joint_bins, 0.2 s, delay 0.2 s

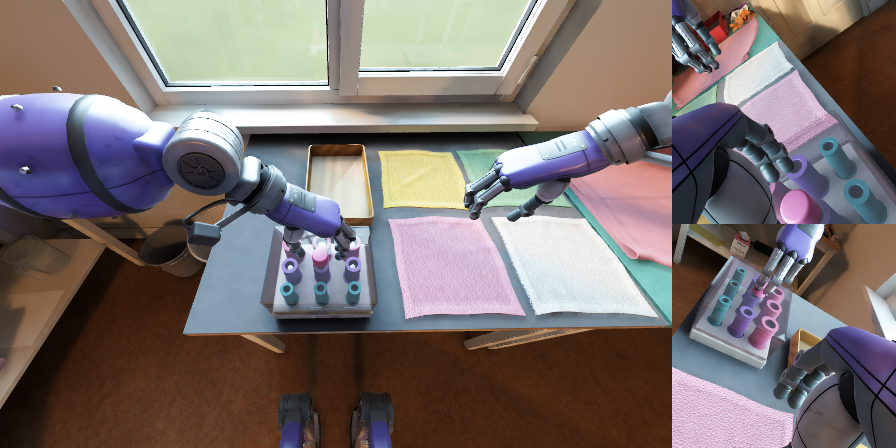R joints 100 83 -65 116 116 -69 -51, 411 -266 199, 0 0 -100, 20 98 0, 46, tips 15 17 125, 23 77 126, 6 77 125, -10 40 66. L joints 117 50 -95 129 91 -48 -13, 368 28 146, -2 -3 -100, -3 100 -3, 51, tips 15 -14 125, 24 -79 125, 7 -80 125, -10 -40 65. Torso joints 345. Base. Head 0 55. Camera 182 0 493, 57 0 -82, 0 -100 0

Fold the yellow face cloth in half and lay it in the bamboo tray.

128 128 128 128 128 128 128 120 128 128 128 128 128 128 128 128 128 128 128 128 133 128 132 129 135 124 129 136 128 128 128 128 128 128 128 128 128 128 128 128 128 128 128 128 128 128
